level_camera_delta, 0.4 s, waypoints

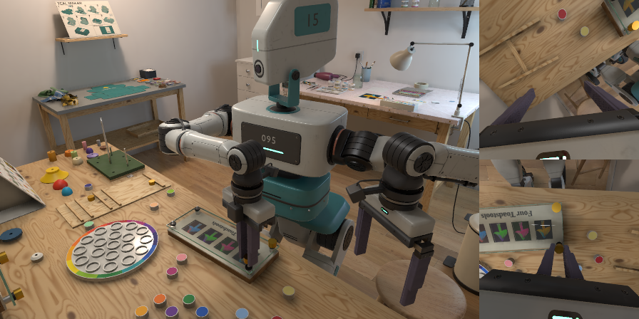R 5 543 611, -1 100 0, 62 0 -79, 22. L 270 492 500, 0 100 1, -31 -2 95, 128. Base. Camera 617, -1 43 90, 100 3 0

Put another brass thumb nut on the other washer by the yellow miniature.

R500506501500500500490 L499500500 B501500500
